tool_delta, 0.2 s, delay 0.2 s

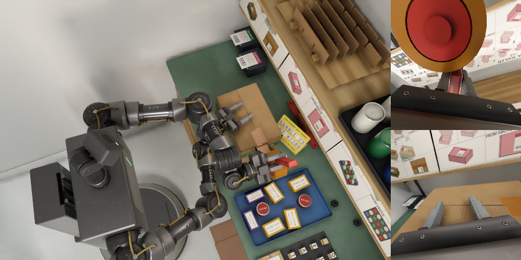R 184 1295 660, 80 19 57, 58 0 -81, 60. L 294 1162 392, 95 0 33, -27 -55 79, 25. Base. Camera 1535, -2 91 40, 100 3 0

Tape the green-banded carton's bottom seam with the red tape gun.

R488501504499496500500 L482516503500500497475 B500500500
